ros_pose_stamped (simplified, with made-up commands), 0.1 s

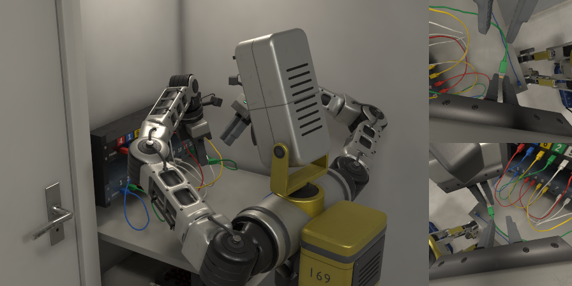R 401 -229 245, 35 53 -77, 84 -54 1, 25. L 419 -147 206, -11 -21 -97, -88 47 0, 10. Base. Camera -525 983 832, 58 -73 -37, -78 -63 0
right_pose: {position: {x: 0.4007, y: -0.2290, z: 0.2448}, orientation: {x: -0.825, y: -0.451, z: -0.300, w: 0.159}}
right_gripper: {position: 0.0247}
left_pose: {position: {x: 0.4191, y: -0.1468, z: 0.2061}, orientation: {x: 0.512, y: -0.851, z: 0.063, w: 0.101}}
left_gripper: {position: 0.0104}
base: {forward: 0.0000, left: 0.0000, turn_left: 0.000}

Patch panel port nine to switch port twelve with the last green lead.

right_pose: {position: {x: 0.3983, y: -0.1908, z: 0.2190}, orientation: {x: -0.807, y: -0.483, z: -0.292, w: 0.175}}
left_pose: {position: {x: 0.4190, y: -0.1471, z: 0.2066}, orientation: {x: 0.512, y: -0.851, z: 0.063, w: 0.101}}
left_gripper: {position: 0.0004}
